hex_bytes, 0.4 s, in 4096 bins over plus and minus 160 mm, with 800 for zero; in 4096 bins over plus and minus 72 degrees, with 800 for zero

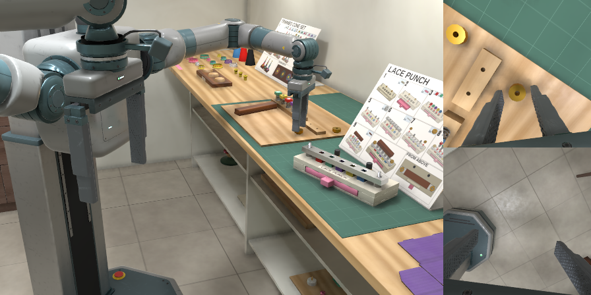R -162 310 634, 0 100 0, -35 0 -94, 128. L 265 543 1482, 0 100 0, -51 0 -86, 46. Base. Camera 1382, 0 39 92, 100 0 0

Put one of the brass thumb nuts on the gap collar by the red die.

800800800800800800000803803884800800800A45800800800
